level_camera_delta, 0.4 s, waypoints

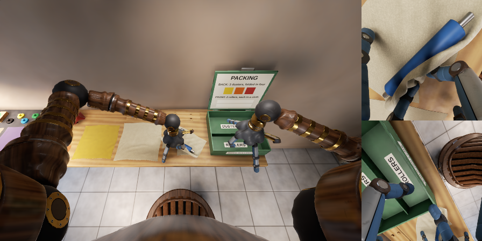R 314 683 309, 0 100 0, -97 0 -26, 49, tips 0 -34 179, 146 0 157, 0 34 179, -143 0 160. L -42 853 372, 0 100 0, 85 0 -53, 25, tips 0 24 176, 121 0 175, 0 -21 176, -121 0 174. Base. Head 0 56. Camera 873, 0 83 56, 100 0 0

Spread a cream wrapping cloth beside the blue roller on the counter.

R500500500500500500499t500500500i500500500m500500500r496500496 L500500500500500500475t500484493i498500501m500521487r502500501 B500500500
